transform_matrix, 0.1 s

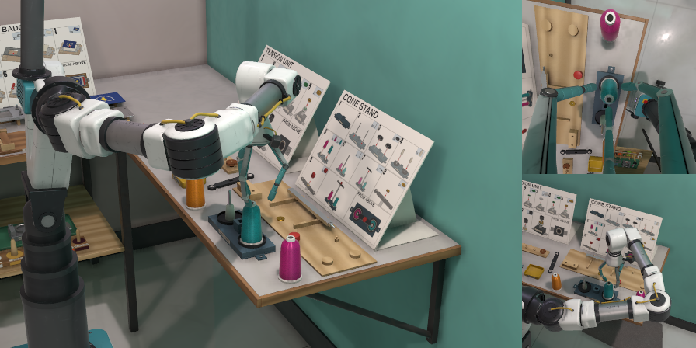R 464 -278 149, 0 0 -100, -95 31 0, 55, tips 0 -34 199, 29 17 199, -29 17 200. Base. Camera -213 -1968 1037, 34 84 -41, 93 -38 0
matrix: -0.308 -0.951 0.004 0.464 -0.951 0.308 0.002 -0.278 -0.003 -0.003 -1.000 0.149; gripper: 0.055; thumb: 0.000 -0.034 0.199; index: 0.029 0.017 0.199; middle: -0.029 0.017 0.200
base: 0.000 0.000 0.000

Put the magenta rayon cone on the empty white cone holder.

matrix: -0.309 -0.951 0.001 0.476 -0.951 0.309 0.001 -0.340 -0.001 -0.001 -1.000 0.155; index: 0.030 0.017 0.199; middle: -0.030 0.017 0.199
